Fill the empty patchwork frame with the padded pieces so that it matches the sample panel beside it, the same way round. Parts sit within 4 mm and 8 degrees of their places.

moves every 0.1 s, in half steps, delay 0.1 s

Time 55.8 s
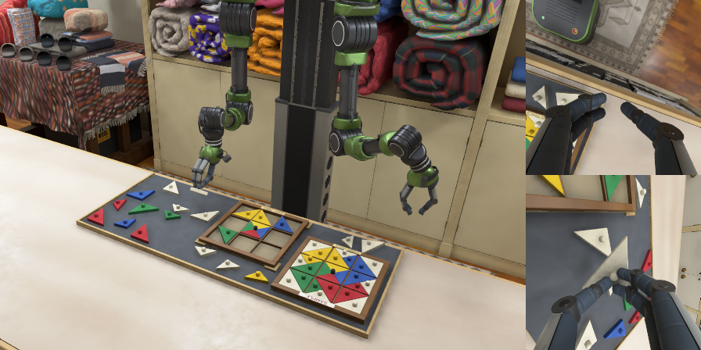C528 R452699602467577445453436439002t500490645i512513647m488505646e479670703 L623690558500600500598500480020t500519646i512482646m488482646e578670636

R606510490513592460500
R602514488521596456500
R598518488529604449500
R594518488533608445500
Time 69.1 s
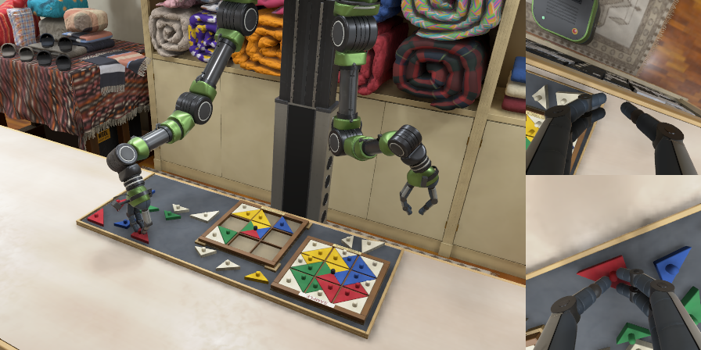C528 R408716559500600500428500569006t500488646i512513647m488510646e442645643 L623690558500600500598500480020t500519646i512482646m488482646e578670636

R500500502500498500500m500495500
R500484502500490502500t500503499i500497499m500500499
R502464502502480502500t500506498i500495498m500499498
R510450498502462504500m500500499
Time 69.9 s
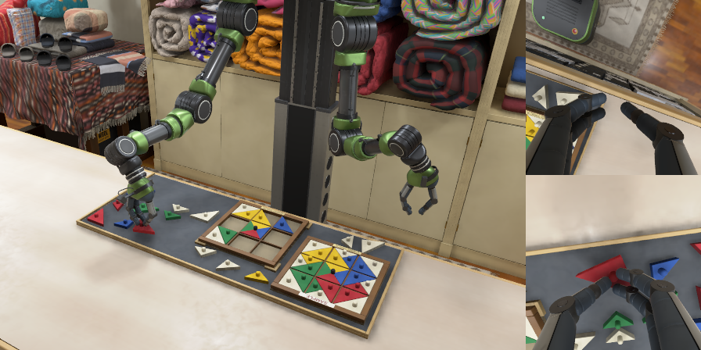C528 R410707559496600501410496544003t500489645i512512647m488505645e442642639 L623690558500600500598500480020t500519646i512482646m488482646e578670636

R567486474504384508500
R579492470502380508500
R587494466500378508500
R597498464498378508500
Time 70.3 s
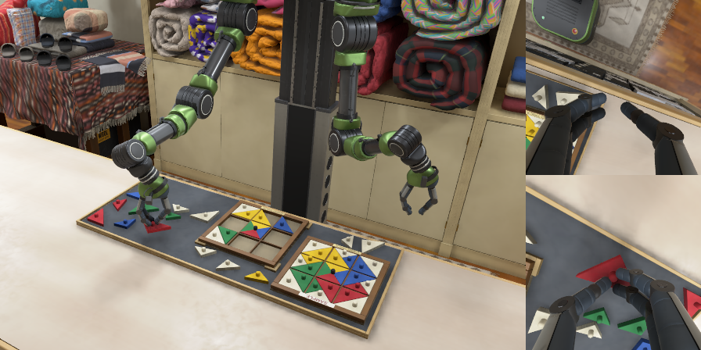C528 R421704554491600498402491481003t500489645i512512647m488505645e445634629 L623690558500600500598500480020t500519646i512482646m488482646e578670636

R601500464496376508500
R607500464494376508500
R611500465494376506500
R615500471498376504500
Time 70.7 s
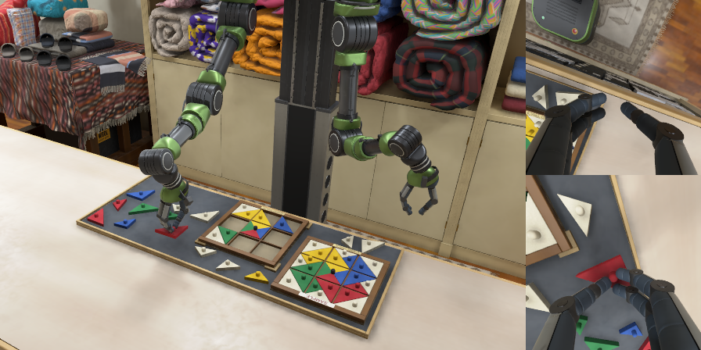C528 R437704547491599489440486421003t500489645i512512647m488505645e455628621 L623691558500600500598500480020t500519646i512482646m488482646e578670636

R618500479502378504500
R620500489506378506500
R622500499508378508500
R622500505508378512500
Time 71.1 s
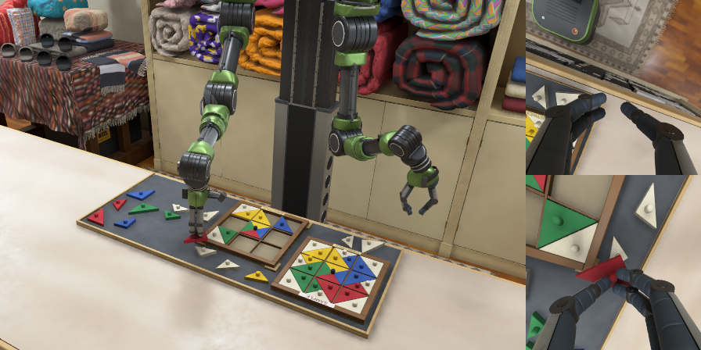C528 R457704543498599485508485401003t500489645i512512647m488505645e469627618 L623691558500600500598500480020t500519646i512482646m488482646e578670636

R620498507506378514500
R614498509504378514500
R608496508502378514500
R600498508498378514500
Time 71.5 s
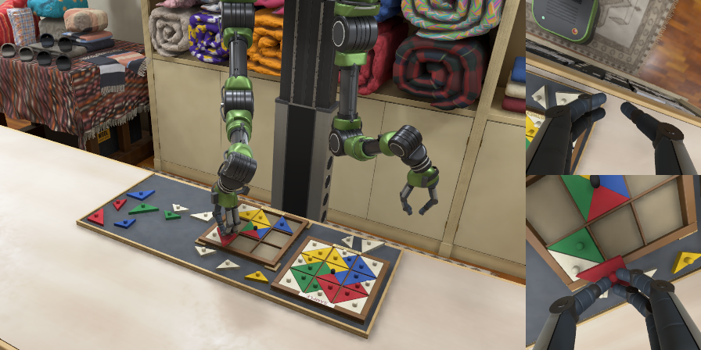C528 R478704543501599489572492431003t500489645i512512647m488505645e483634622 L623691558500600500598500480020t500519646i512482646m488482646e578670636

R594498506496378514500
R584502506492380512500
R572506504490382510500
R558514503488392506500
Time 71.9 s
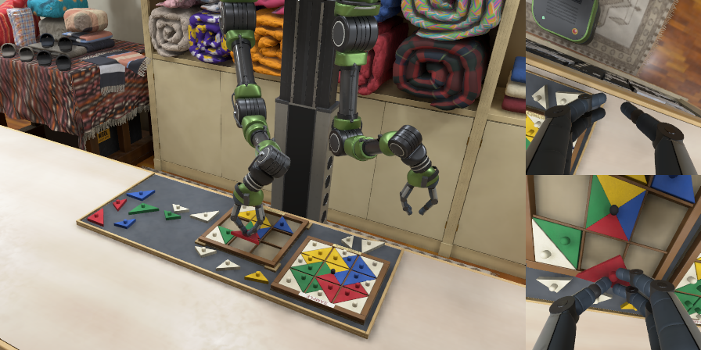C528 R495703543501599489600498497003t500489645i512512647m488505645e492645633 L623691558500600500598500480020t500519646i512482646m488482646e578670636

R546520503488404504500
R534524501490420502500
R524524501490438500500
R512518500494462500500
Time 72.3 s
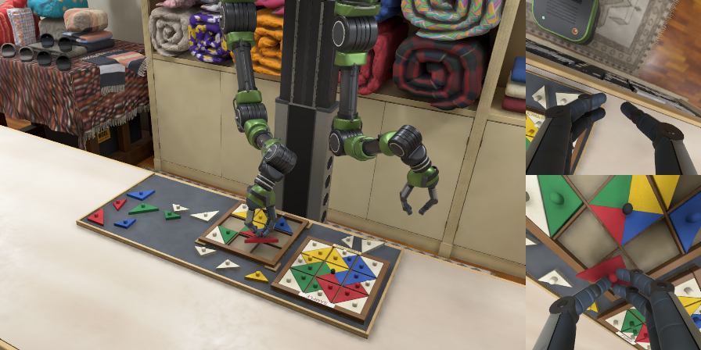C528 R504706543506599485585503553003t500489645i512512647m488505645e492653644 L623691558500600500598500480020t500519646i512482646m488482646e578670636

R504510502
hold
R500502504498500498500
hold
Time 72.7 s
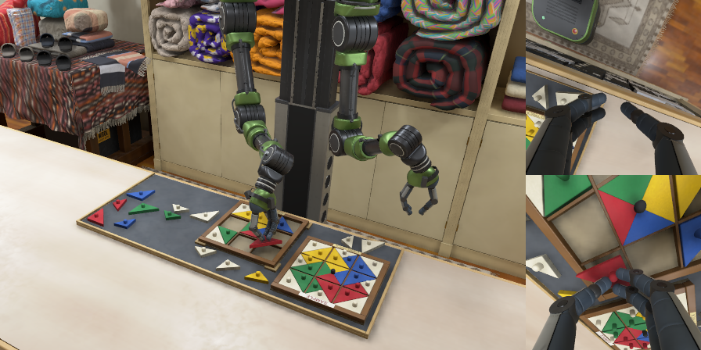C528 R505708543509598484575504567003t500489645i512512647m488505645e491655647 L623691558500600500598500480020t500519646i512482646m488482646e578670636

hold
hold
R498510504498496500500
R498520506498494498500
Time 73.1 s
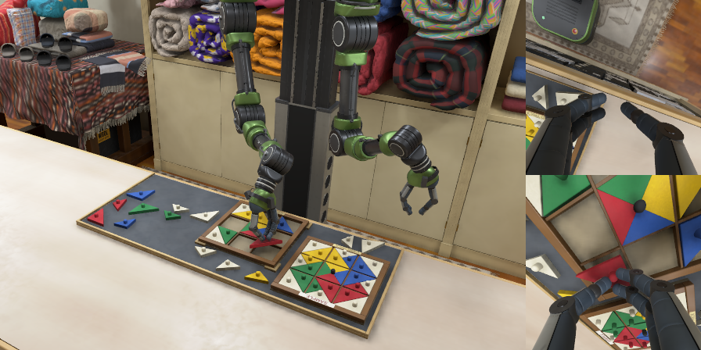C528 R505708543510598483575504566003t500489645i512512647m488505645e491656648 L623691558500600500598500480020t500519646i512482646m488482646e578670636

R496522510
R496516512
R496514508510500504500
R500516502522500508500
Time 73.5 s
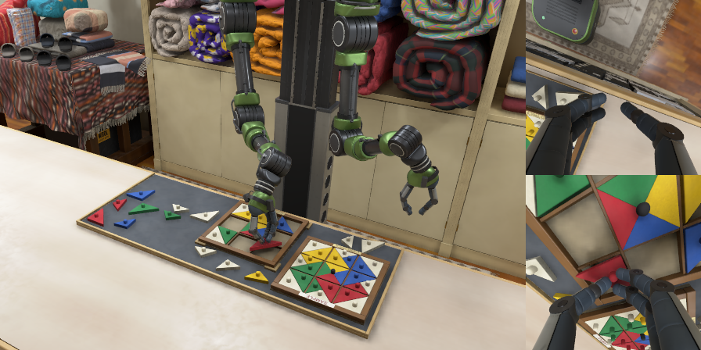C528 R505711544511598483573504568003t500489645i512512647m488505645e490657649 L623691558500600500598500480020t500519646i512482646m488482646e578670636

R502520494532500511500
R504520492536500511500
R502516494528500507500
hold
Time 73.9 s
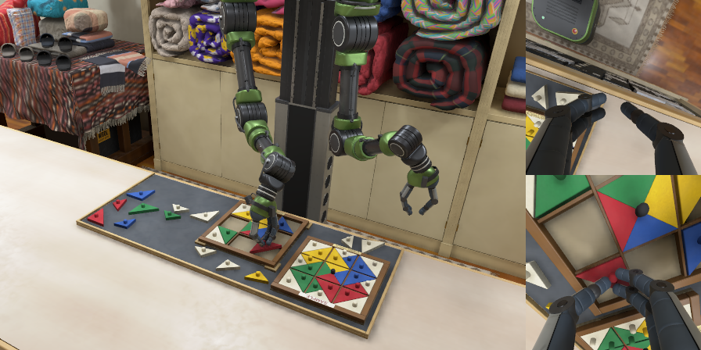C528 R506714543506600497573498568003t500488645i512511647m488505645e493650640 L623691558500600500598500480020t500519646i512482646m488482646e578670636

Rt500502499i500496498m500501500
Ri500495498
R498502504i500494498m500499500
Rt500503499m500499500
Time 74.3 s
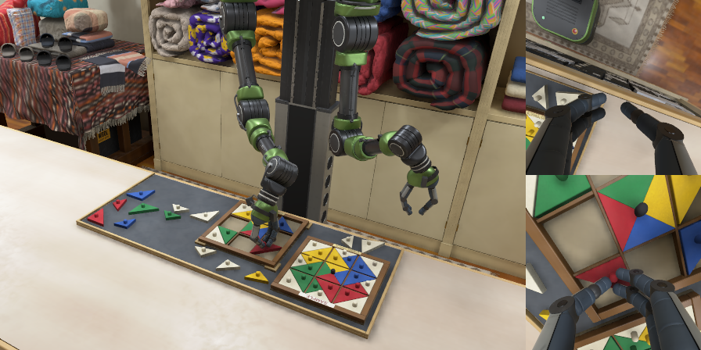C528 R506714543504600504573494568003t500489645i512512647m488506645e494646635 L623691558500600500598500480020t500519646i512482646m488482646e578670636

Rt500502500i500497499
R498504504t500501500i500501500m500501500
Rt500498500i500502500m500502500
Rt500496500i500503500m500504500
R496496504500496502500t500495500i500504500m500505500
R492480502498492502500t500493501i500505500m500509501
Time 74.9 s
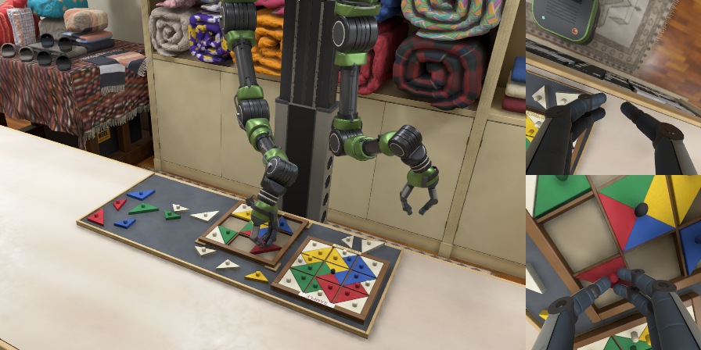C528 R506714543504600504573494568007t500487644i512514647m488507645e494646635 L623691558500600500598500480020t500519646i512482646m488482646e578670636

R478464498498484502500t500492501i500503500m500508501
R454456495498478502500t500497501m500507501
R426462492498472502500
R400470488498468502500
